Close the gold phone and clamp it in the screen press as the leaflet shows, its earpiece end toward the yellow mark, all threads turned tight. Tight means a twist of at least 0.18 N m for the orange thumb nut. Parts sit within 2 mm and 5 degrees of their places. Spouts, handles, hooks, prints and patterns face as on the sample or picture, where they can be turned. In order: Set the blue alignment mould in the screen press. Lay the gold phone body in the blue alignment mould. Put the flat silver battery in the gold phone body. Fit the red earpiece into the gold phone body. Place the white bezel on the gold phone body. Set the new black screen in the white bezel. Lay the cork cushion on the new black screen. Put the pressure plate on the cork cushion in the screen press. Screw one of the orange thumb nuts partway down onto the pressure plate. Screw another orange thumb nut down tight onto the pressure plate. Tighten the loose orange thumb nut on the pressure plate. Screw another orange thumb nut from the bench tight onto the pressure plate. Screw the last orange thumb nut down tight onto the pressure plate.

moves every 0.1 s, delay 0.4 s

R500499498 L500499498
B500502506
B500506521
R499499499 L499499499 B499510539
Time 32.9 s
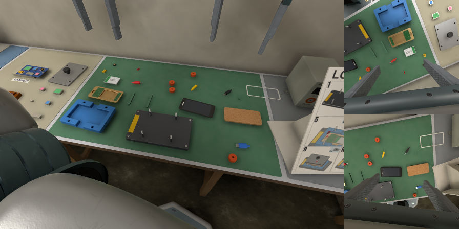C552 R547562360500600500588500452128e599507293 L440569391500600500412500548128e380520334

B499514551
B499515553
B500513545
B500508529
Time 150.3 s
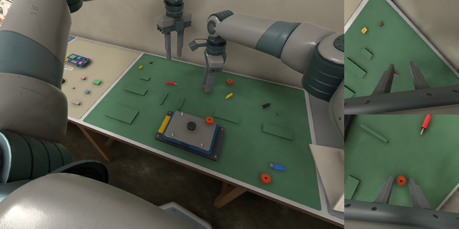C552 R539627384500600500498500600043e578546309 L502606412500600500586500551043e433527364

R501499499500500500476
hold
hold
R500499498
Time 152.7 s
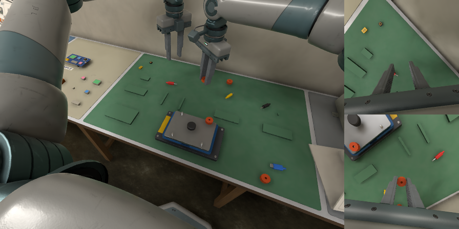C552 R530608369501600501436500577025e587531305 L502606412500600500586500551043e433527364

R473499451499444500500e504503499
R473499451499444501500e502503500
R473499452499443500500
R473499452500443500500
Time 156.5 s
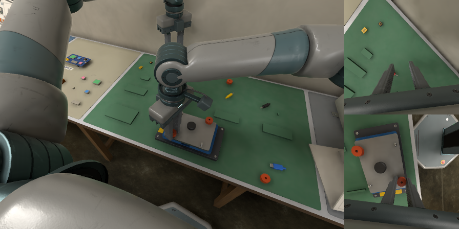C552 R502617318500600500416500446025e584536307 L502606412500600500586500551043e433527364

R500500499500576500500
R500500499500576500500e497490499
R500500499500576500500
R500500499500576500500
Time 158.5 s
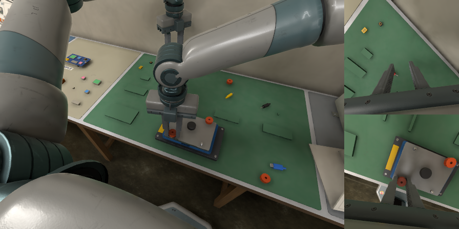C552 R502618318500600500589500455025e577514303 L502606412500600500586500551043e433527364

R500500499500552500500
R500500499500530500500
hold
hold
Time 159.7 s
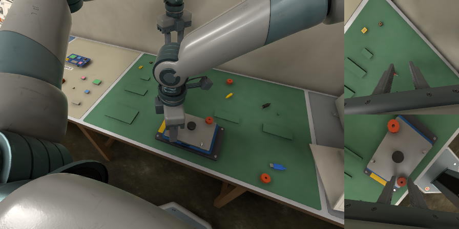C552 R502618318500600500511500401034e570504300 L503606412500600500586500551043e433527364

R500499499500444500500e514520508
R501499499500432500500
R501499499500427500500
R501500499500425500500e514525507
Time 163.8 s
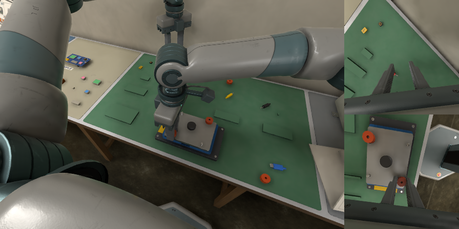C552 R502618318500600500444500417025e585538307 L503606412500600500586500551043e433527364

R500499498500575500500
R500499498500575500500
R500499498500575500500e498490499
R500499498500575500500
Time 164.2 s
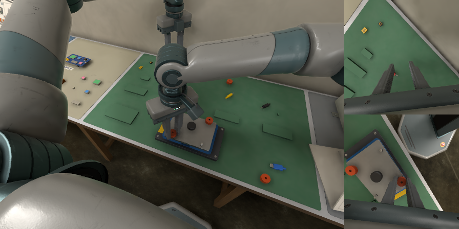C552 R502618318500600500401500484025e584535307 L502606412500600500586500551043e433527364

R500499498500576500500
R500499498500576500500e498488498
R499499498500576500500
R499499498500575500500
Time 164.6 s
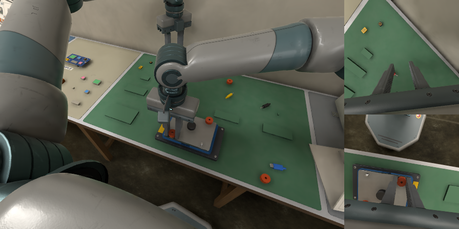C552 R502618318500600500415500553025e583532307 L502606412500600500586500551043e433527364

R499499499500575500500e497487498
R499499499500575500500
R499499499500575500500
R499499499500576500500e496485497
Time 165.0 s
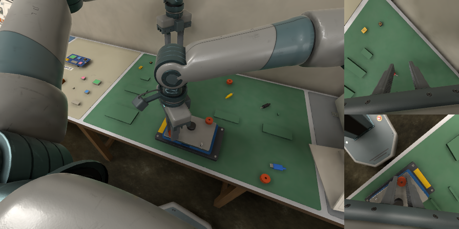C552 R502618318500600500493500600025e582528306 L502606412500600500586500551043e433527364

R499499499500576500500
R499499499500576500500
R500499499500575500500e494483496
R500499499500575500500
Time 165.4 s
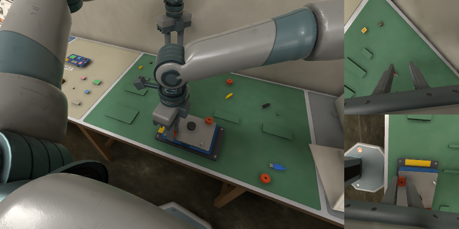C552 R502618318500600500569500572025e581523305 L502606412500600500586500551043e433527364

R500499499500575500500
R500499499500575500500
R500499499500575500500e488480495
R500499499500576500500
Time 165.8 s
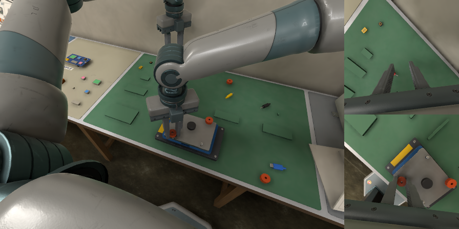C552 R502618318500600500600500507025e578517304 L502606412500600500586500551043e433527364

R500499499500576500500
R500499499500563500500
R500499499500541500500
hold
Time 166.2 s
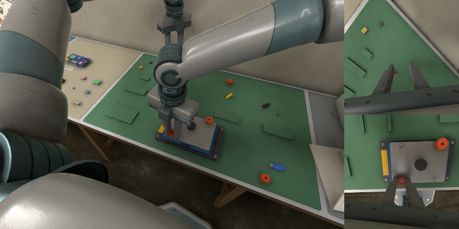C552 R502618318500600500573500431025e575511302 L502606412500600500586500551043e433527364

hold
hold
hold
R500499499500500500510
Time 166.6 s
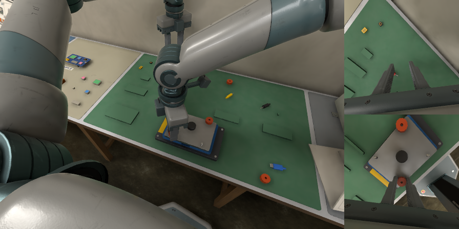C552 R502619318500600500515500401025e572506301 L503606412500600500586500551043e433527364

R500499499500500500509
hold
hold
R501499499500496500500
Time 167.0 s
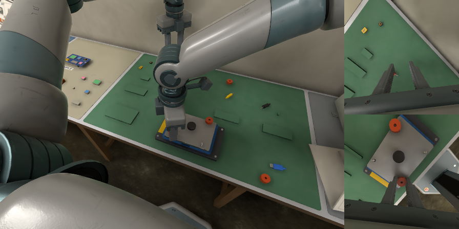C552 R502619318500600500514500401026e572506301 L503606412500600500586500551043e433527364

R501499499500477500500e504507502
R501499499501454500500
R501499498501437500500
R500500498500429500500
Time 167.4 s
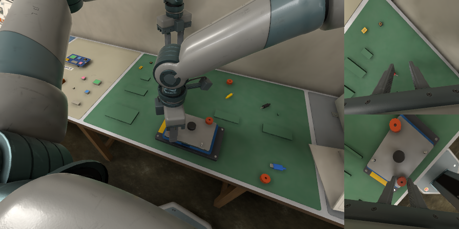C552 R501618318500600500515500401034e572506301 L503606412500600500586500551043e433527364

R501500499500426500500e513525508
R500500499500425500500
R500499499500424500500
R500499499501424500500e509521505
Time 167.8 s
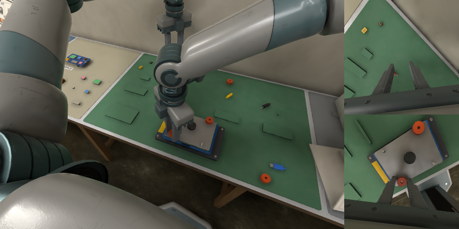C552 R502618318500600500574500432034e575511302 L503606412500600500586500551043e433527364

R501499499501424500500
R501499499501425500500
R500499498500425500500e506518504
R500499499500425499500
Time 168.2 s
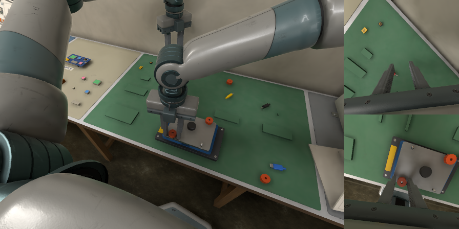C552 R502618318500600500600500509034e579519304 L503606412500600500586500551043e433527364

R500500499501425499500
R500500499501424500500
R501499499500424500500e505515502
R501499499500424500500
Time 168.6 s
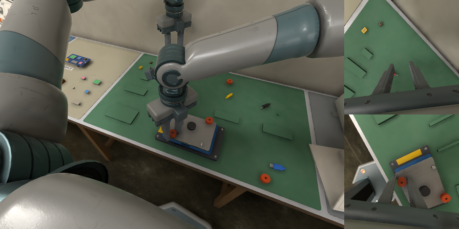C552 R502619318500600500560500580034e581524305 L503606412500600500586500551043e433527364

R501499499500425500500
R500499499501425500500e503513502
R500500498501425500500
R500499498501424500500
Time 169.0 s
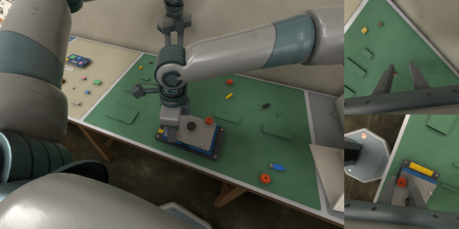C552 R502618318500600500491500600034e583529306 L502606412500600500586500551043e433527364

R500499498500424500500e503510501
R500499499500424500500
R500499499500425500500
R500499499500425500500
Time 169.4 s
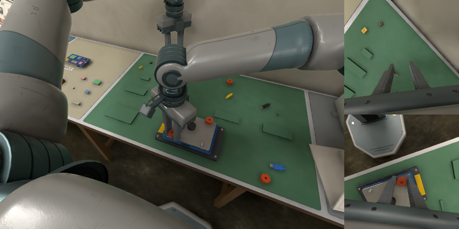C552 R502619318500600500414500551034e584533307 L503606412500600500586500551043e433527364

R501499499501425500500e502510501
R500499499501425500500
R501499499500424500500
R500500499500428500500e500509501
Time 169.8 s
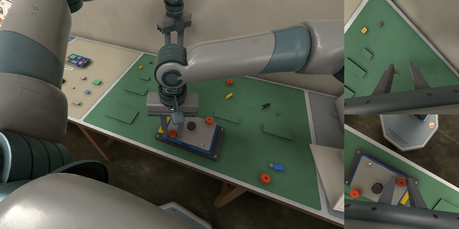C552 R501618318500600500404500471034e584536307 L503606412500600500586500551043e433527364

R500500499500447500500
hold
hold
R500499498500496500480
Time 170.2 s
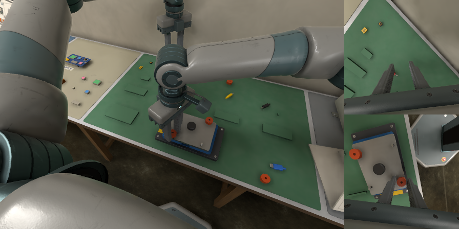C552 R502618318500600500448500415034e585539307 L503606412500600500586500551043e433527364

R501499499500499500500
hold
hold
R501499499500504500500
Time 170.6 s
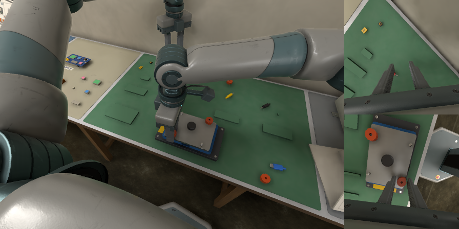C552 R501619318500600500472500404025e585539307 L503606412500600500586500551043e433527364

R501499499500524500500
R500499499500546500500
R500499499500563500500e500493499
R500499498500571500500
R500499498500574500500
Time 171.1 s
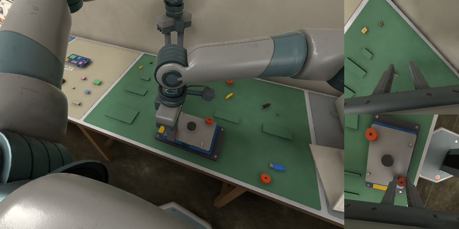C552 R502619318500600500460500408025e585539307 L503606412500600500586500551043e433527364

R500499498500575500500
R500499498500575500500e500491499
R500499498500575500500
R500499498500576500500
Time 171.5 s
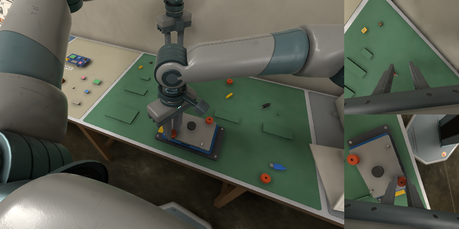C552 R502618318500600500412500453025e584536307 L503606412500600500586500551043e433527364

R500499498500576500500
R500499498500576500500e498490499
R500499498500575500500
R500499498500575500500
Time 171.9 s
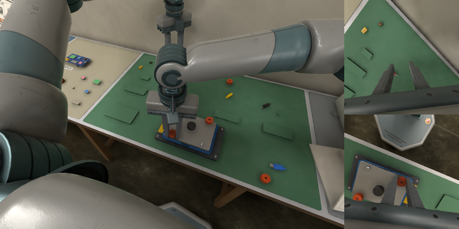C552 R502618318500600500410500543025e584534307 L502606412500600500586500551043e433527364

R499499498500575500500e497487498
R499499499500575500500
R499499499500576500500
R499499499500576500500
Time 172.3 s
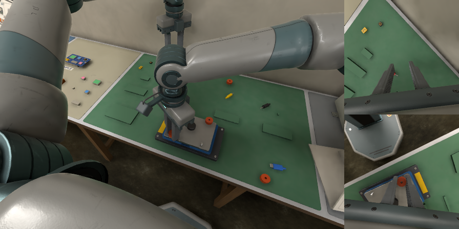C552 R502619318500600500471500596025e583531306 L502606412500600500586500551043e433527364

R499499499500576500500e496487498
R499499499500575500500
R499499499500575500500
R500499499500575500500e494482496
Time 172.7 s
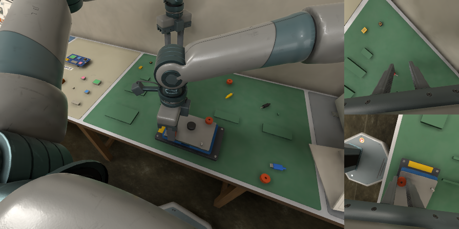C552 R502619318500600500552500585025e582526306 L502606412500600500586500551043e433527364

R500499499500576500500
R500499499500576500500
R500499499500576500500
R500499499500575500500e490483496
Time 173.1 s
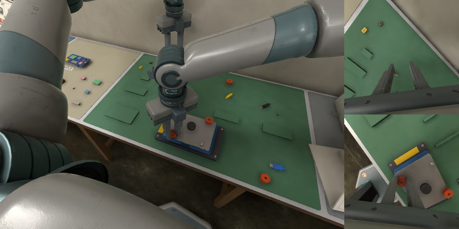C552 R502619318500600500596500529025e580521305 L502606412500600500586500551043e433527364

R500499499500575500500
R500499499500575500500e487478494
R500499499500572500500
R500499499500552500500
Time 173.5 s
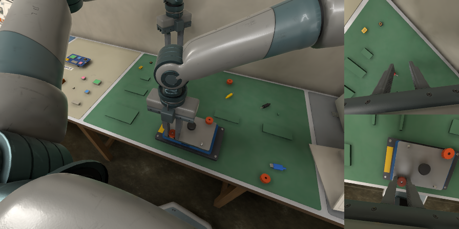C552 R502619318500600500586500449025e577515303 L502606412500600500586500551043e433527364

R500499499500530500500
hold
hold
hold
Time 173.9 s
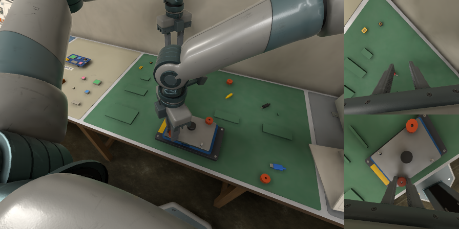C552 R502619318500600500525500403025e573508301 L503606412500600500586500551043e433527364

hold
R500499499500500500510
R500499499500500500509
hold
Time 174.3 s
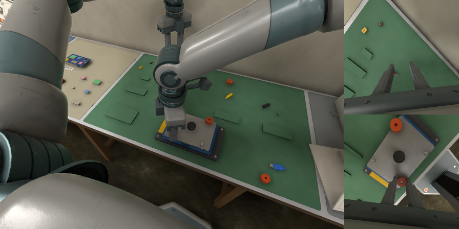C552 R502619318500600500515500401025e572507301 L503606412500600500586500551043e433527364

hold
R501499499500488500500
R501499499500467500500
R501499499500447500500e511519506
R501499499501436500500
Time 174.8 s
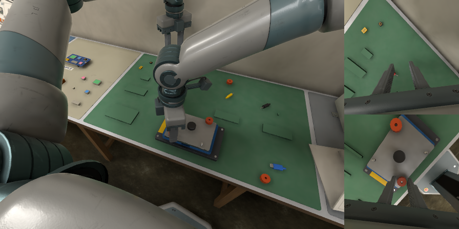C552 R501619318500600500515500401034e572507301 L503606412500600500586500551043e433527364

R500499498501431500500
R500499498501429500500e511522506
R500499498500429500500
R501499499500429500500
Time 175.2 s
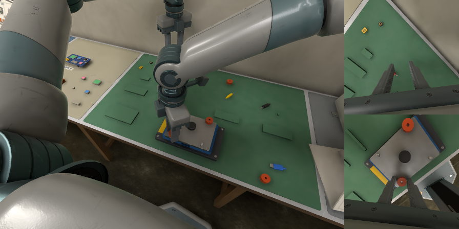C552 R502619318500600500549500413034e575512302 L503606412500600500586500551043e433527364

R501500499500429500500e507521505
R500500499500428500500
R500499499500428500500
R500499499501428500500e505516503
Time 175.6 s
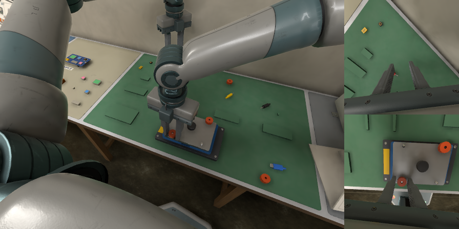C552 R502619318500600500598500482034e579518304 L503606412500600500586500551043e433527364

R501499499501429500500
R501499499501429500500
R500499499500429500500
R500499499501428499500e502514503
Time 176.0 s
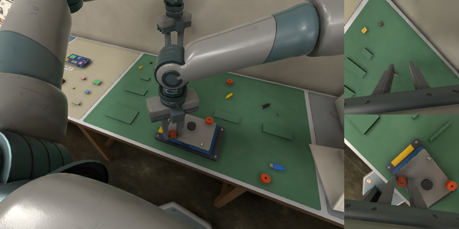C552 R501619318499600500587501550034e581524305 L503606412500600500586500551043e433527364

R500500498500428499500
R500499498501428500500e501511502
R500499499500429500500
R501499499500429500500
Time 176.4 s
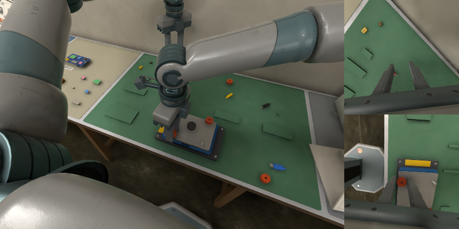C552 R502619318500600500516500599034e583529306 L503606412500600500586500551043e433527364

R501499499500429500500e503511501
R501499499500428500500
R500499499500428500500
R500499499500428500500e503509501
